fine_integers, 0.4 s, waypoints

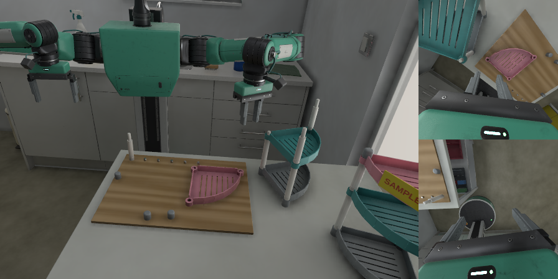R 434 -251 235, 0 0 -100, 0 -100 0, 110. L 582 380 237, 1 1 -100, 41 -91 0, 38. Base. Camera 1355 165 631, -85 10 -52, 9 99 5
43352,-25074,23492,-31413,6,43,11000,58197,37955,23701,-30629,-6619,-256,3795,0,0,0

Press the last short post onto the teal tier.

43335,-25075,23492,-31408,5,33,11000,49646,25760,22298,-31196,-3433,-227,3795,8,-1,0
